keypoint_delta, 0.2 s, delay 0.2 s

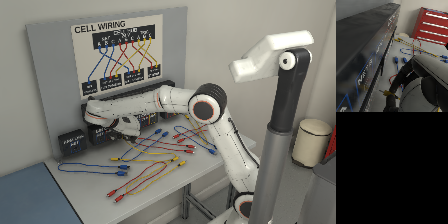R -193 727 1102, -21 91 35, 86 0 51, 0, tips 25 52 154, 26 78 156, 9 65 88, -15 62 79, -32 59 72. Base. Camera 772, 1 47 88, 100 -1 0

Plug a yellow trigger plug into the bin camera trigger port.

R498501509496500496495500498t501512494i502489494m500500500r500500499l501500500 B500500500
